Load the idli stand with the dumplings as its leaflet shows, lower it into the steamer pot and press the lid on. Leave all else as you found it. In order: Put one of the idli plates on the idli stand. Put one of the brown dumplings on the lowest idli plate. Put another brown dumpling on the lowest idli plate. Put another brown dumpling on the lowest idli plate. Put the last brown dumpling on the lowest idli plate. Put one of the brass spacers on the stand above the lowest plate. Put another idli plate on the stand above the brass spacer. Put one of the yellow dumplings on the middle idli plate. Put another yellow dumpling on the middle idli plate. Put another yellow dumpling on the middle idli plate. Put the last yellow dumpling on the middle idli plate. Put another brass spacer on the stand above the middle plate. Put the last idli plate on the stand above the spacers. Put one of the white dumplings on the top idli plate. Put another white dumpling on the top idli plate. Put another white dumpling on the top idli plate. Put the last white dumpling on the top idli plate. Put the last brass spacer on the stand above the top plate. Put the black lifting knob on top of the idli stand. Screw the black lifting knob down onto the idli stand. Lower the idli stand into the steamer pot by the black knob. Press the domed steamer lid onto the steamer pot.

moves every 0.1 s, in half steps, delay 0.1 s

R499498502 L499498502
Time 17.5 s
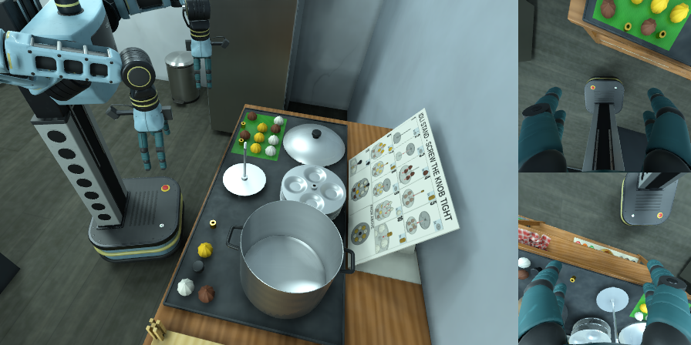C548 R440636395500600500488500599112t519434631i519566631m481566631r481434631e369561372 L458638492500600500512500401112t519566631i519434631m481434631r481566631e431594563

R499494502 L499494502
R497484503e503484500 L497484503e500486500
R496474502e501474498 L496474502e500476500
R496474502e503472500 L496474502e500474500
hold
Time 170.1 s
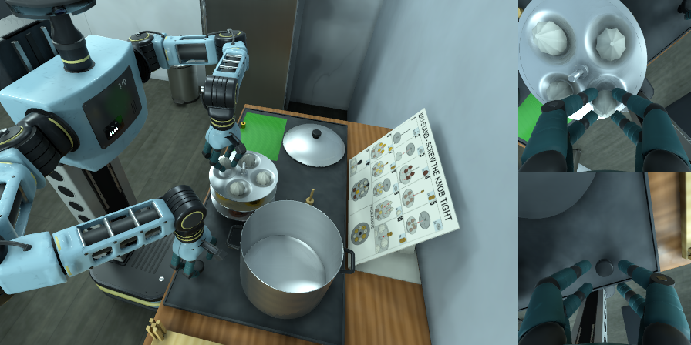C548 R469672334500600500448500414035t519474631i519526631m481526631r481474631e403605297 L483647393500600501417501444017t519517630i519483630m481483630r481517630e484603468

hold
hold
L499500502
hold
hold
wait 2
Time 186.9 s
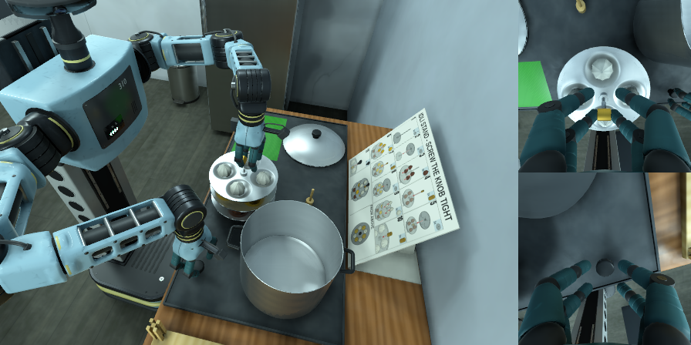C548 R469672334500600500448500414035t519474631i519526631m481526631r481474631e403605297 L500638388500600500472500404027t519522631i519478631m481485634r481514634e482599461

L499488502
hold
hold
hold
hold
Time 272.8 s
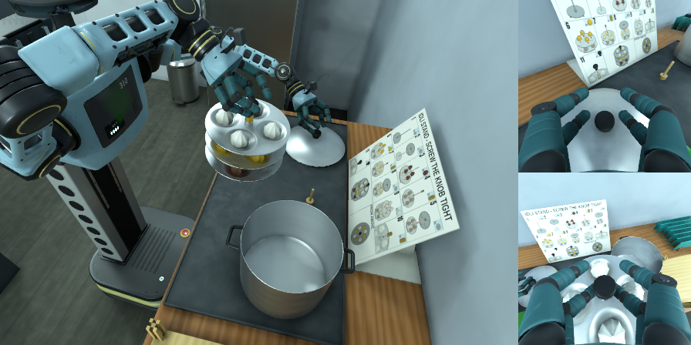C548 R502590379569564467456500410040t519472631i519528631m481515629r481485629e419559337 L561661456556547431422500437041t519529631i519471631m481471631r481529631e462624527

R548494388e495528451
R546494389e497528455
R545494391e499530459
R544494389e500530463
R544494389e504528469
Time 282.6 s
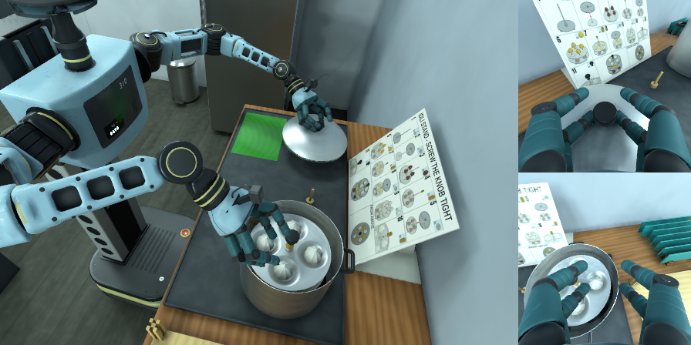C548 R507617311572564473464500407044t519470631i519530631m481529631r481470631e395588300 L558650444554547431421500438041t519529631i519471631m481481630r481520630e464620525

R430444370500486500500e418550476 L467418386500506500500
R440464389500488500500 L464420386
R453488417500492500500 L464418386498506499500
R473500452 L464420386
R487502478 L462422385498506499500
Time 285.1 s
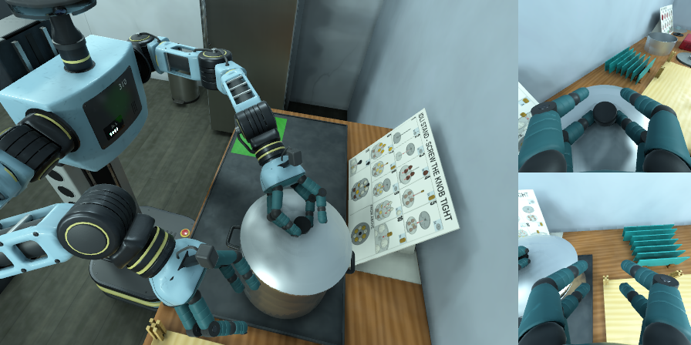C548 R496611288573564479472500404044t519470631i519530631m481529631r481470631e382598296 L526618327543547423412500452041t519529631i519471631m481482630r481520630e475604441

hold
hold
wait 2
R500498506 L501498508
hold
hold
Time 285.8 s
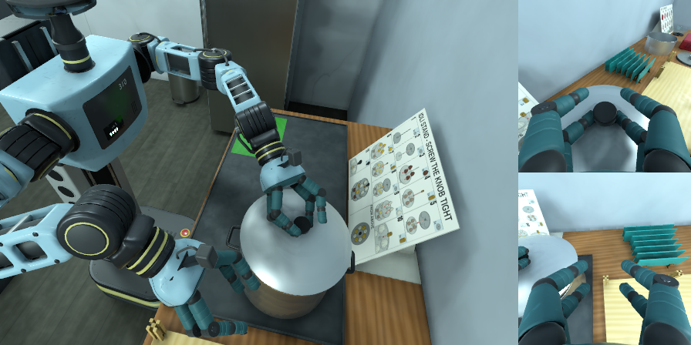C548 R496611288574564479472500404044t519470631i519530631m481529631r481470631e382598296 L526619327543547423412500452041t519529631i519471631m481482630r481520630e475604441

L498498506
hold
hold
L498514506
L496530507
L496538507
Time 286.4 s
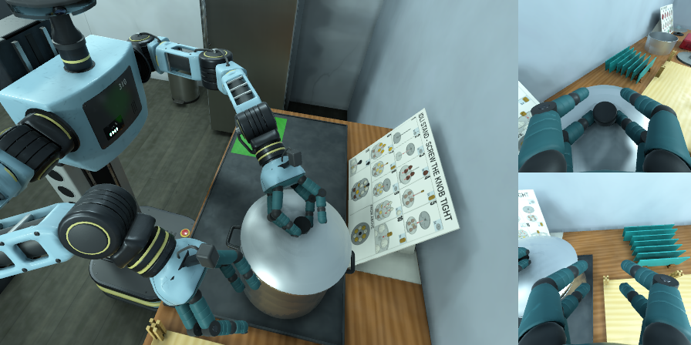C548 R496611288574564479472500404044t519470631i519530631m481529631r481470631e382598296 L526620328543547423412500452041t519529631i519471631m481482630r481520630e475604442

L495532506
L492520512
L487508518
L485504524
L486502525502500501500
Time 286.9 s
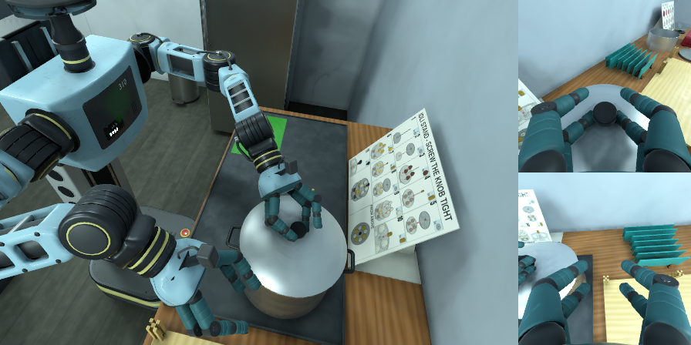C548 R496611288574564479472500404044t519470631i519530631m481529631r481470631e382598296 L525626329543547423412500452041t519529631i519471631m481482630r481520630e477607444

L491508519
L492512509
R496496505 L493516508
L496518505
L496518505
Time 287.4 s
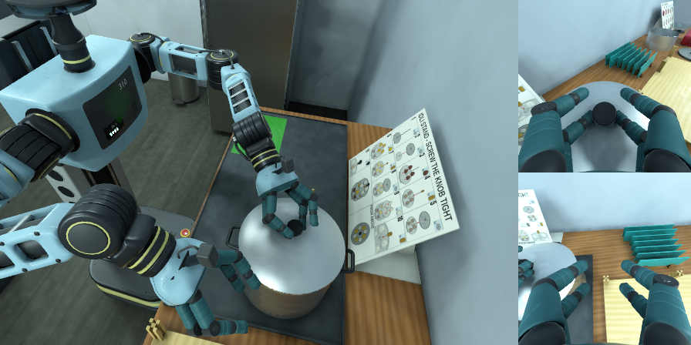C548 R496611288574564479472500404044t519470631i519530631m481529631r481470631e382598296 L524628331543546422412500452041t519529631i519471631m481481630r481519630e479608448

hold
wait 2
L496510505m500512496r500489496
L496504505m500504499r500496499
Lt500501500i500499500m500499500r500501500
L495500509t500504500i500496500m500497500r500503500
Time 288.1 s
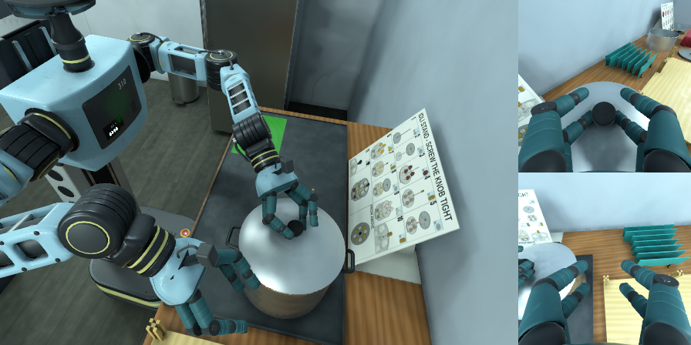C548 R496612288574564479472500404044t519470631i519530631m481529631r481470631e382598296 L524628331543546422412500452041t519529631i519471631m481480630r481519630e479608447

L487482524t500506500i500494500m500495500r500506500
L476460543t500503500i500497500m500487500r500515500
L460432574500500500500m500487500r500516500e522456578
L448418596r500511500e522450593
L448426593m500497500r500504500
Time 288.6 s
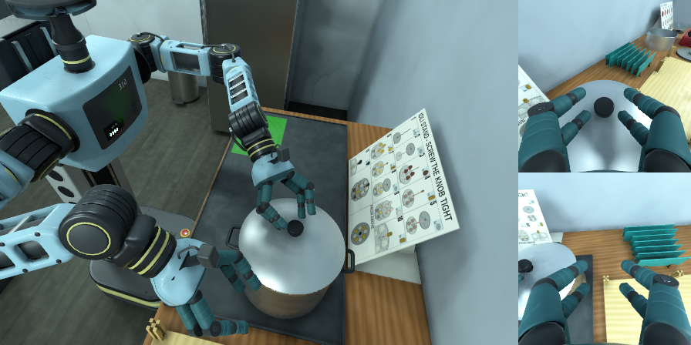C548 R496611288574564479472500404044t519470631i519530631m481529631r481470631e382598296 L521622337543547423413500452050t519533631i519467631m481470630r481530630e481604454

L457440577m500500501r500499501
L472464547
L486482525
Lm500501500
hold
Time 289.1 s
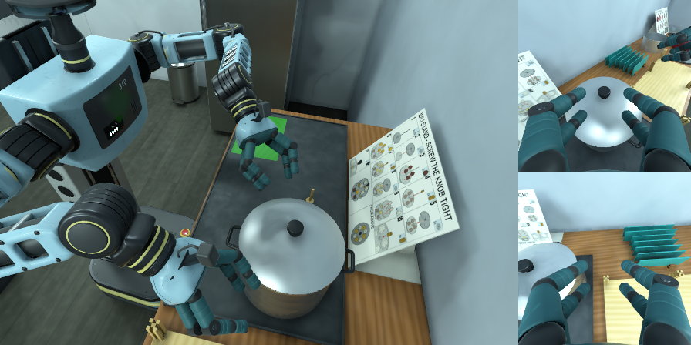C548 R496611288574564479472500404044t519470631i519530631m481529631r481470631e382598296 L513611351543547423413500452050t519533631i519467631m481466631r481533631e483598469

hold
hold
hold
hold
hold
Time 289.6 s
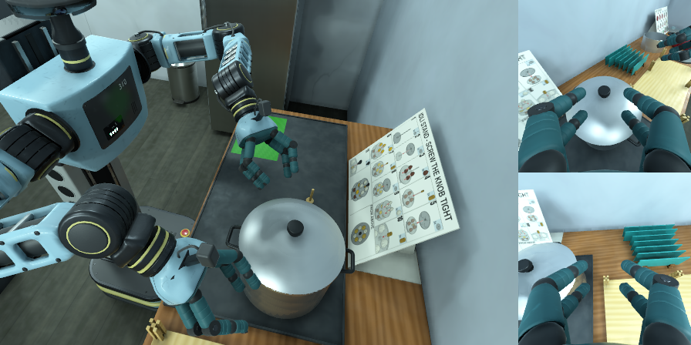C548 R496611288574564479472500404044t519470631i519530631m481529631r481470631e382598296 L513611351543547423412500452050t519533631i519467631m481467631r481533631e483598469

hold
hold
hold
hold
hold
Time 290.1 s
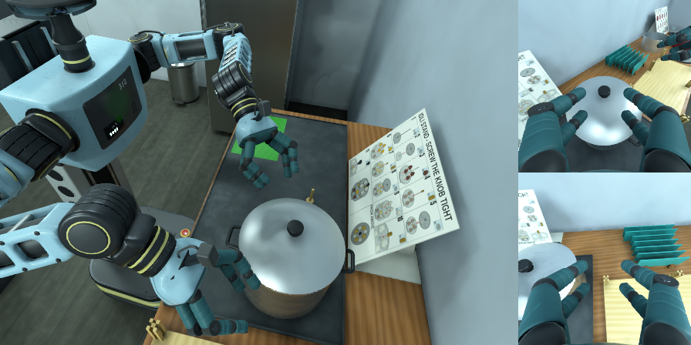C548 R496611288574564479472500404044t519470631i519530631m481529631r481470631e382598296 L513611351543547423412500452050t519533631i519467631m481467631r481533631e483598469

done
